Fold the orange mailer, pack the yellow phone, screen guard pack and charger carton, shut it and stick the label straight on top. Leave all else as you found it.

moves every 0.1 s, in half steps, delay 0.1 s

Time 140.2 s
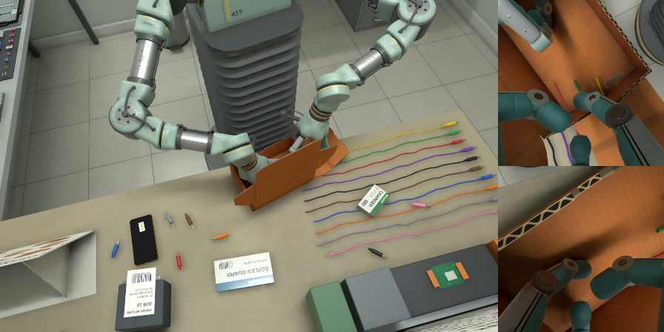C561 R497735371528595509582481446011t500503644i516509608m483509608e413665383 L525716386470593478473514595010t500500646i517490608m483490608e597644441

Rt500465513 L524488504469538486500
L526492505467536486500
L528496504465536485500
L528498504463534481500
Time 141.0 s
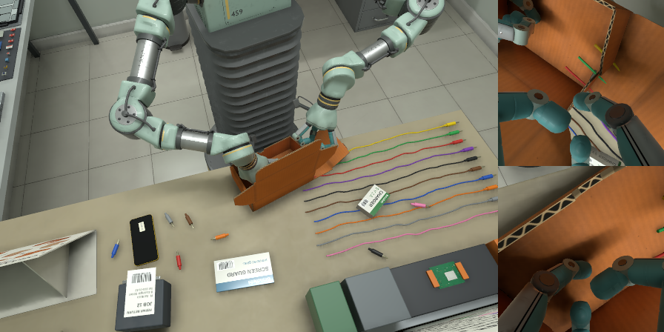C561 R497735372528596509582481446012t500504644i516509608m483509608e413665383 L533715386473587458510546588010t500500646i517490608m483490608e604648449

L516532499468526468500
L506540498469524465500
Rt500466513 L496542493473520462500
L470536483476512465500
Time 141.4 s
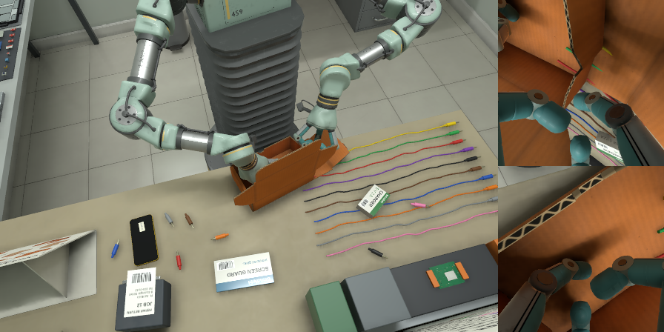C561 R497735372528596509582481446012t500504643i516509608m483509608e413665383 L536720386480582447530557577010t500500646i517490608m483490608e606653452

L448526471479502469500
L435516454480492474500
L433506440481484478500
Rt500465514 L448502436485480483500
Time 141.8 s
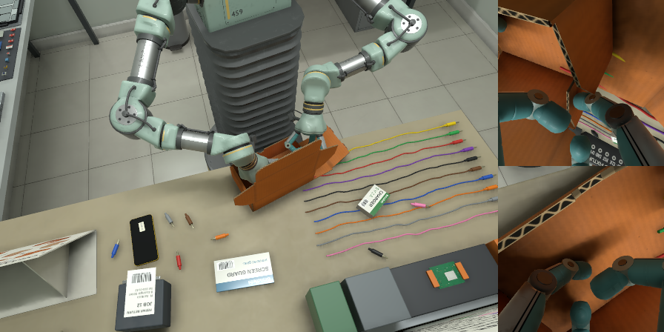C561 R497735372528596509582481446012t500504643i516509608m483509608e413665383 L530724381492578438541559569010t500500646i517490608m483490608e598660447

L466498439488480489500e426516446
L481498455493484491500
Rt500464514
Rt500463514
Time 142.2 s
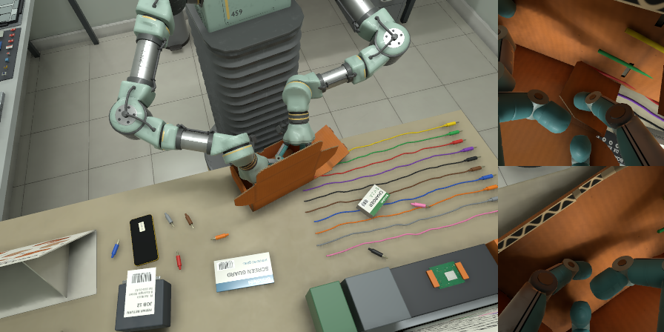C561 R497735372528596509582481446011t500504643i516509608m483509608e414665383 L525724373503574433538561570010t500500647i516490608m483490608e586664438

Rt500462514i501501501 L500500500500500500500m500501500
Ri502501501 L506500521503508503500
L513502546508518506500
Ri502501501 L533500565515528510500
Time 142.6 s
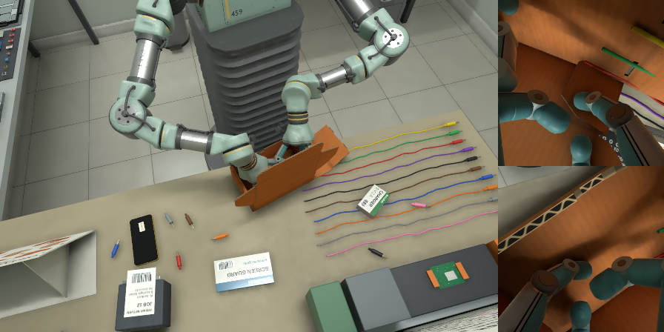C561 R497735372529595509582481446012t500504644i516509608m483509608e413665384 L525724373502574433538561569009t500500647i516490608m483491608e586664438

L549498571520536513500
Ri500500499 L560496564521542515500
Ri499500500 L557498555521546517500
L540498547517550516500
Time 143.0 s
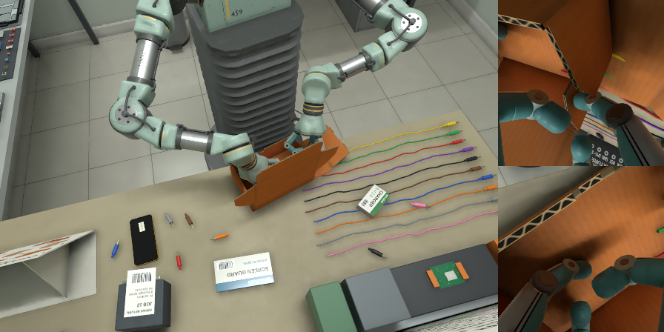C561 R497735372528595509582481446012t500504644i517510608m483509608e413665383 L532724383487580442547557567009t500500647i517490608m483491608e598659446

L522498542515552515500e548436538
L503496541512554511500
L491498540509556510500
L476498534509556508500
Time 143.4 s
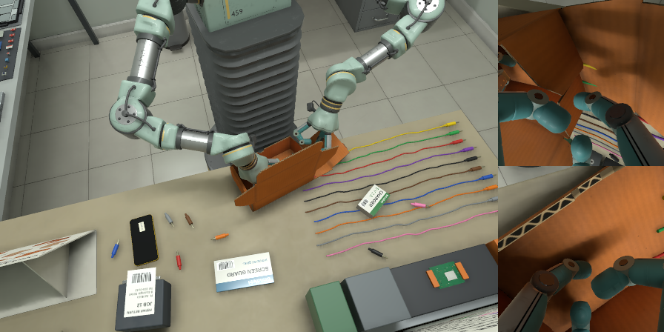C561 R497735371528596509582481446012t500504644i516510609m483509608e413665383 L534724391465583456562556556009t500500647i517490608m483491608e608648454

L463498523508554506500
Rt500463513 L448496498510554499500
L433496477510552491500
L419494471513548482500
